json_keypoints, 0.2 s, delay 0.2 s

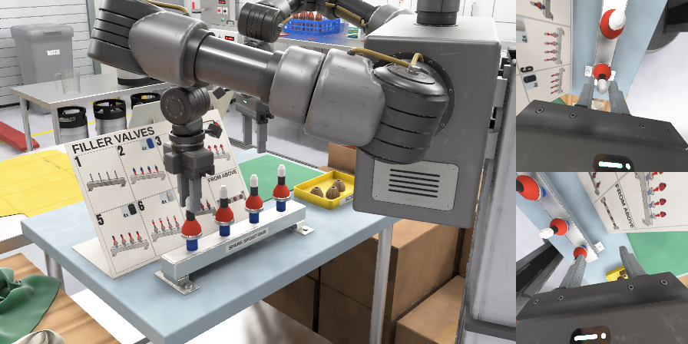R 447 -212 210, 0 0 -100, 75 -66 0, 62. L 481 58 162, 1 0 -100, -89 45 0, 26. Base. Camera -2 928 615, 34 -87 -36, -93 -36 0
{"right": {"points": [447.2, -211.9, 329.6, 416.3, -184.6, 209.8, 477.6, -238.6, 209.5]}, "left": {"points": [480.7, 57.8, 282.0, 460.7, 68.5, 161.9, 501.9, 47.5, 162.1]}, "base": [0.0, 0.0, 0.000]}

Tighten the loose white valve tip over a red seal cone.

{"right": {"points": [447.4, -211.5, 329.3, 416.5, -184.3, 209.4, 477.7, -238.2, 209.2]}, "left": {"points": [480.9, 58.0, 282.2, 466.3, 54.7, 162.1, 496.8, 61.2, 162.3]}}
